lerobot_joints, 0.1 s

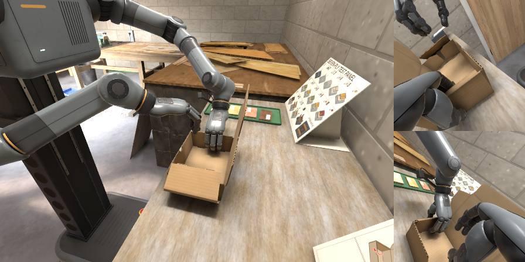R joints 1 26 -44 127 2 -56 24, 467 -4 154, 24 20 -95, 80 51 31, 37, tips 17 21 123, 26 74 124, 6 75 124, -15 72 121. L joints 53 52 -76 89 104 -43 -59, 533 118 24, 0 1 -100, -2 100 1, 5, tips 15 -39 122, 25 -60 123, 6 -61 123, -14 -61 120. Torso joints 736. Base. Camera 633 -460 454, -22 82 -53, 96 26 0
{"right_j1.pos": 0.6, "right_j2.pos": 25.8, "right_j3.pos": -43.7, "right_j4.pos": 127.1, "right_j5.pos": 1.7, "right_j6.pos": -55.7, "right_j7.pos": 23.9, "right_grip.pos": 38, "right_thumb_x.pos": 17.3, "right_thumb_y.pos": 21.3, "right_thumb_z.pos": 123.0, "right_index_x.pos": 26.0, "right_index_y.pos": 74.1, "right_index_z.pos": 124.3, "right_middle_x.pos": 5.6, "right_middle_y.pos": 75.4, "right_middle_z.pos": 124.1, "right_ring_x.pos": -14.9, "right_ring_y.pos": 72.5, "right_ring_z.pos": 120.7, "left_j1.pos": 53.0, "left_j2.pos": 51.9, "left_j3.pos": -76.2, "left_j4.pos": 89.1, "left_j5.pos": 104.2, "left_j6.pos": -42.9, "left_j7.pos": -58.7, "left_grip.pos": 5, "left_thumb_x.pos": 14.8, "left_thumb_y.pos": -39.1, "left_thumb_z.pos": 122.1, "left_index_x.pos": 24.7, "left_index_y.pos": -60.0, "left_index_z.pos": 122.8, "left_middle_x.pos": 5.6, "left_middle_y.pos": -61.4, "left_middle_z.pos": 123.2, "left_ring_x.pos": -13.9, "left_ring_y.pos": -61.5, "left_ring_z.pos": 120.1, "t1.pos": 735.6, "forward.pos": 0.0, "left.pos": 0.0, "turn_left.pos": 0.0}

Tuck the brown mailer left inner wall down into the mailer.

{"right_j1.pos": 0.4, "right_j2.pos": 13.7, "right_j3.pos": -51.0, "right_j4.pos": 119.1, "right_j5.pos": -18.0, "right_j6.pos": -60.6, "right_j7.pos": 34.5, "right_grip.pos": 33, "right_thumb_x.pos": 16.3, "right_thumb_y.pos": 23.3, "right_thumb_z.pos": 123.0, "right_index_x.pos": 26.0, "right_index_y.pos": 70.1, "right_index_z.pos": 124.3, "right_middle_x.pos": 5.6, "right_middle_y.pos": 70.9, "right_middle_z.pos": 124.6, "right_ring_x.pos": -14.8, "right_ring_y.pos": 70.4, "right_ring_z.pos": 121.3, "left_j1.pos": 53.0, "left_j2.pos": 51.7, "left_j3.pos": -76.2, "left_j4.pos": 88.8, "left_j5.pos": 104.3, "left_j6.pos": -43.0, "left_j7.pos": -58.9, "left_grip.pos": 0, "left_thumb_x.pos": 14.9, "left_thumb_y.pos": -47.1, "left_thumb_z.pos": 119.1, "left_index_x.pos": 24.8, "left_index_y.pos": -53.6, "left_index_z.pos": 120.4, "left_middle_x.pos": 5.6, "left_middle_y.pos": -59.3, "left_middle_z.pos": 122.5, "left_ring_x.pos": -14.0, "left_ring_y.pos": -59.3, "left_ring_z.pos": 119.4, "t1.pos": 736.0, "forward.pos": 0.0, "left.pos": 0.0, "turn_left.pos": 0.0}
